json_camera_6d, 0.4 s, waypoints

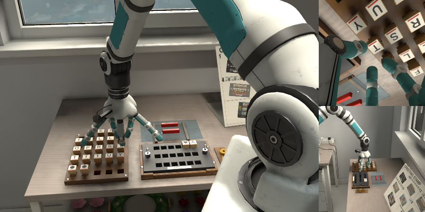R -115 99 954, 1 88 48, -9 -48 87, 31, tips 0 -24 146, 113 -36 129, 14 19 147, -14 19 147, -113 -37 129. Base. Camera 1350, -1 -88 -48
{"arm": {"position": [-0.115, 0.099, 0.954], "rotation": [-0.996, 0.056, -0.074, -0.092, -0.477, 0.874], "gripper": 0.031, "thumb": [0.000, -0.024, 0.146], "index": [0.113, -0.036, 0.129], "middle": [0.014, 0.019, 0.147], "ring": [-0.014, 0.019, 0.147], "little": [-0.113, -0.037, 0.129]}, "base": [0.000, 0.000, 0.000]}

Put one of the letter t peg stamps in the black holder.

{"arm": {"position": [-0.122, 0.122, 0.967], "rotation": [-0.996, 0.050, -0.078, -0.092, -0.478, 0.873], "gripper": 0.031, "thumb": [0.000, -0.024, 0.147], "index": [0.113, -0.036, 0.129], "middle": [0.014, 0.019, 0.147], "ring": [-0.014, 0.020, 0.146], "little": [-0.113, -0.037, 0.129]}, "base": [0.000, 0.000, 0.000]}
